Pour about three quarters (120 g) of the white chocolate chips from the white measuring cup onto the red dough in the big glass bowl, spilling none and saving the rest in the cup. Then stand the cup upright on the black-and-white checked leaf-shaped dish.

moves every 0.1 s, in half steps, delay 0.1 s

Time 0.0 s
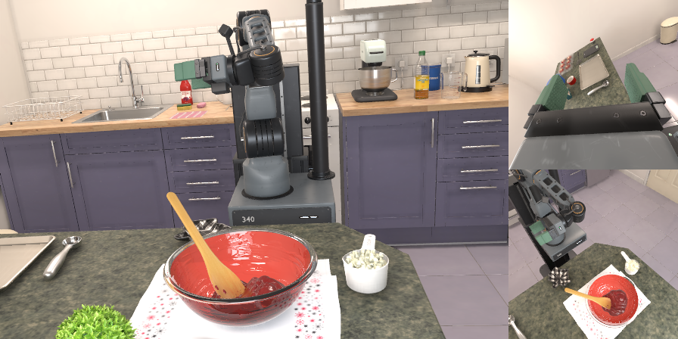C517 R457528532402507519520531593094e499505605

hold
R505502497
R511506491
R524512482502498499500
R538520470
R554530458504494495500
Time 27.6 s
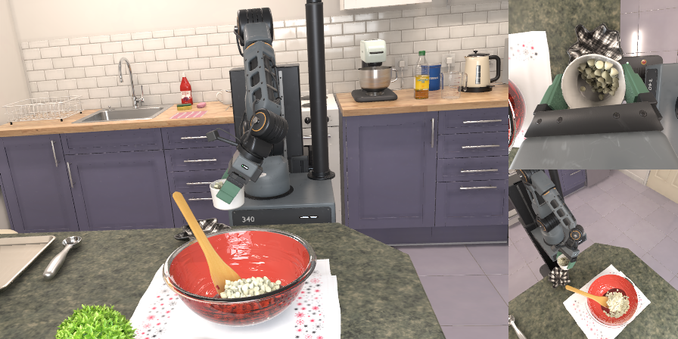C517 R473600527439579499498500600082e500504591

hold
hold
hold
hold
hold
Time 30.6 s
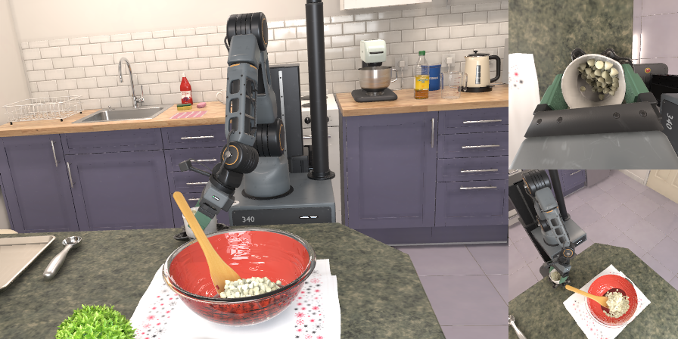C517 R455617526438579499498500600082e495507572

hold
hold
hold
hold
hold
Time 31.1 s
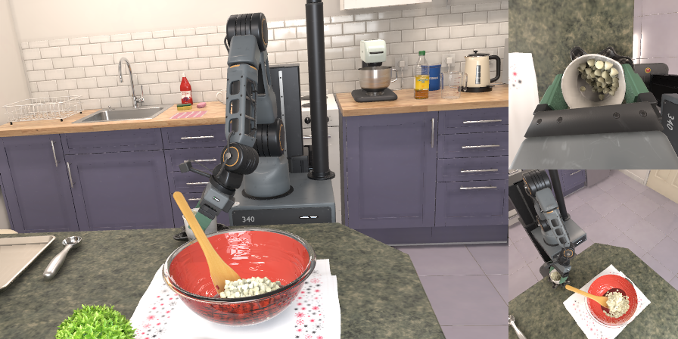C517 R455618526438579499498500600082e495507571

hold
hold
hold
hold
hold
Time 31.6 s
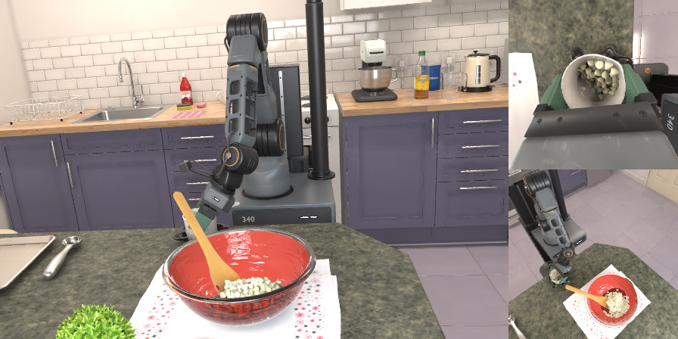C517 R455618526438579499498500600082e495507571

hold
hold
hold
hold
hold
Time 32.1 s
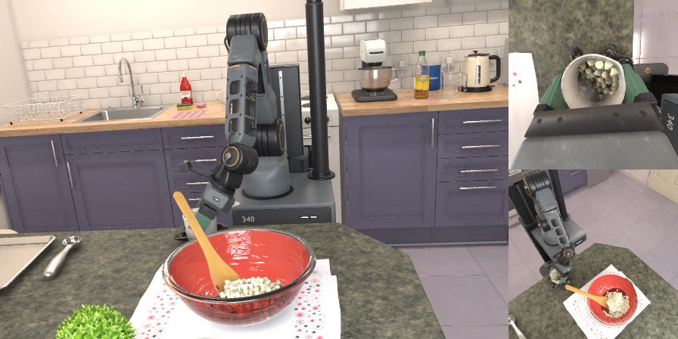C517 R455618526438579499498500600082e495507571

hold
hold
hold
hold
hold
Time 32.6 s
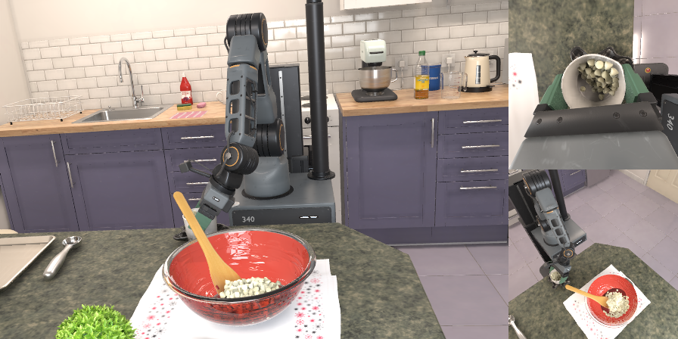C517 R455618526438579499498500600082e495507571

hold
hold
hold
hold
hold
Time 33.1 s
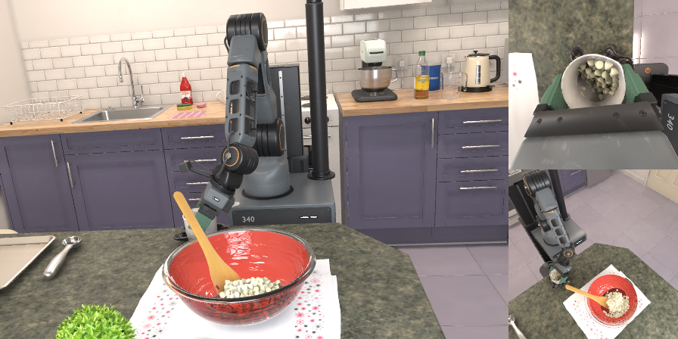C517 R455618526438579499498500600082e495507571

R499502498500502500512
hold
hold
hold
hold
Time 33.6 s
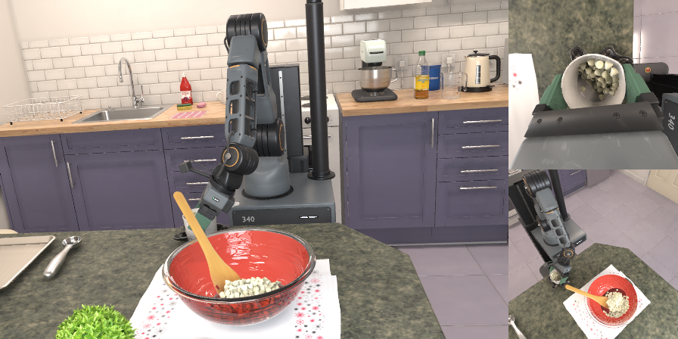C517 R454618525438579499499500600089e495508571

hold
R501496502
R506492501
R514482500
R523468499
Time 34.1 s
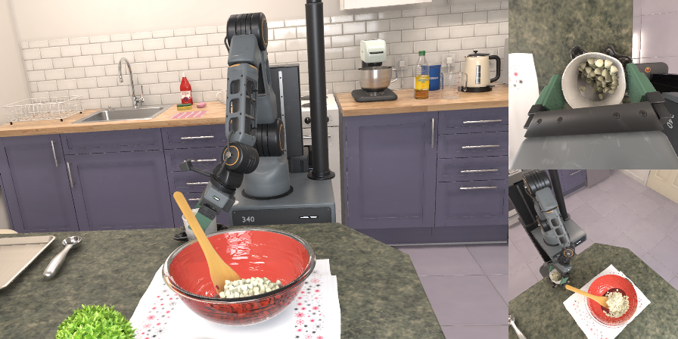C517 R455617526438579499499500600094e495507572

R532452501
R540436500
R545424499
R542420499
R536424500501500502500
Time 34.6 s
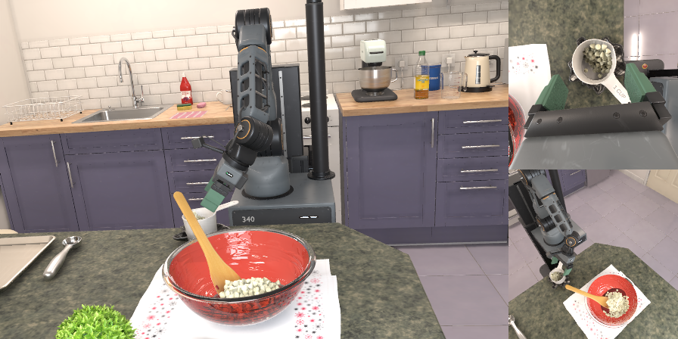C517 R465601526438579499498500600094e499504586

R529434500
R522448500500500500500
R512466500
R504480499
hold
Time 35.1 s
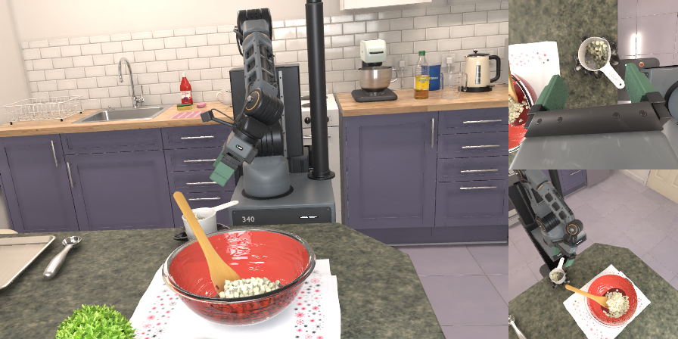C517 R471587526438579499498500600094e500504599

hold
R500500500
hold
hold
hold
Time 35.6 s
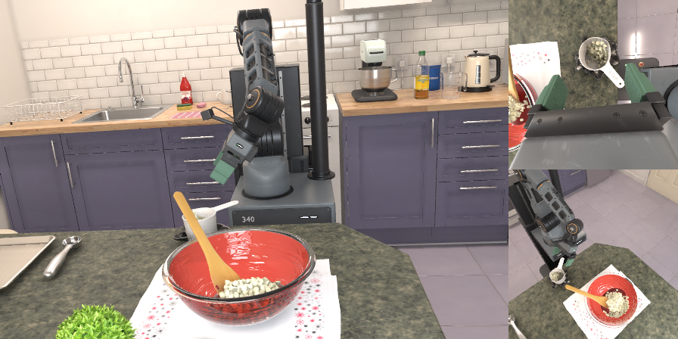C517 R471587526438579499498500600094e500504599

hold
hold
hold
hold
hold
